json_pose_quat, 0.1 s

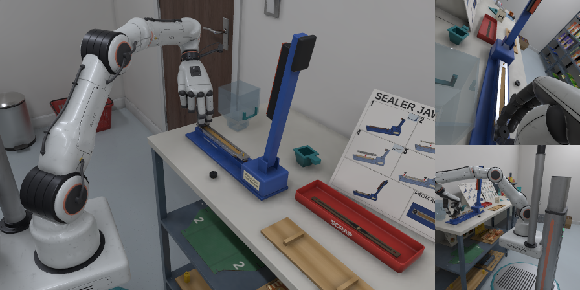R 551 287 76, 0 0 -100, -20 -98 0, 16, tips 19 48 176, 35 84 178, 9 86 178, -14 60 80, -31 59 72. Base. Camera 98 -782 670, 37 77 -52, 90 -43 1
{"arm": {"position": [0.551, 0.287, 0.076], "rotation": [0.000, -0.995, 0.102, 0.000], "gripper": 0.016, "thumb": [0.019, 0.048, 0.176], "index": [0.035, 0.084, 0.178], "middle": [0.009, 0.086, 0.178], "ring": [-0.014, 0.060, 0.080], "little": [-0.031, 0.059, 0.072]}, "base": [0.000, 0.000, 0.000]}

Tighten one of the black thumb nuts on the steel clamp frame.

{"arm": {"position": [0.550, 0.287, 0.076], "rotation": [0.001, -0.995, 0.104, 0.000], "gripper": 0.019, "thumb": [0.020, 0.046, 0.176], "index": [0.035, 0.087, 0.178], "middle": [0.009, 0.088, 0.178], "little": [-0.030, 0.059, 0.072]}}
